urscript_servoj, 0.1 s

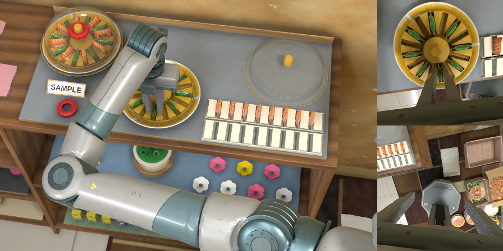R joints 114 5 -68 110 -59 103 -66, 356 65 1145, 0 0 -100, 0 -100 0, 128. L joints -41 73 58 111 83 -109 26, 340 655 888, 0 0 -100, 33 -94 0, 18. Torso joints 610. Base. Camera -352 167 2213, 44 25 -86, 47 -88 -1
servoj([1.9824, 0.0877, -1.1785, 1.9274, -1.0245, 1.7916, -1.1568]) # right
rq_move(0) # right
servoj([-0.7197, 1.2685, 1.0154, 1.9380, 1.4483, -1.9017, 0.4461]) # left
rq_move(218) # left
set_torso([0.610])
set_base([0.000, 0.000, 0.0000])

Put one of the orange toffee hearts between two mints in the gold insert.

servoj([-0.6944, 1.2946, 1.0502, 1.9500, 1.4776, -1.9537, 0.5289]) # left
set_base([0.000, 0.000, 0.0003])
